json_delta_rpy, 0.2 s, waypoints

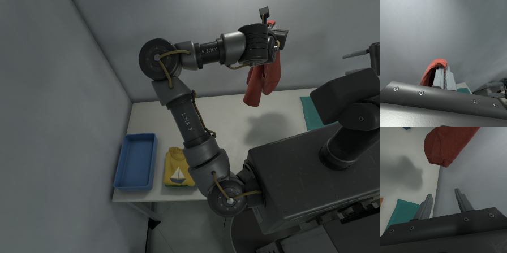R 415 -370 447, 61 54 -57, 63 10 77, 54. L 524 -77 622, 76 -60 -26, -62 -78 0, 4. Base. Camera -83 313 1074, 56 -2 -83, -25 -96 -14

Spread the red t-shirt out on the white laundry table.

{"right": {"position": {"x": 0.0, "y": 0.5, "z": 0.1}, "rotation": {"roll": -0.1, "pitch": 0.0, "yaw": 0.0}}, "left": {"position": {"x": -0.1, "y": 0.6, "z": 0.2}, "rotation": {"roll": 0.0, "pitch": 0.0, "yaw": -0.1}, "grip": 0.05}, "base": {"forward": 0.0, "left": 0.0, "turn_left": -4.1}}
